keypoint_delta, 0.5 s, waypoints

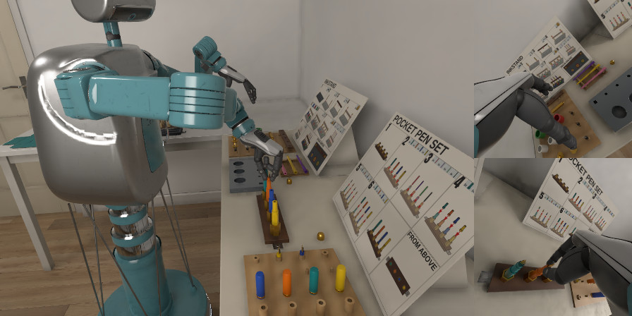R 63 384 741, 0 100 0, 88 0 -47, 0, tips 15 36 124, 16 55 125, 7 45 62. L -14 267 1148, 0 100 0, -100 0 -3, 96, tips 15 12 123, 21 -106 124, 4 -106 125. Base. Camera 492, -3 40 92, 100 7 0

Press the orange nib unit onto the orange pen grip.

R499499500496500501504500497t500501500i500499500m500500500 L500500500 B500500500
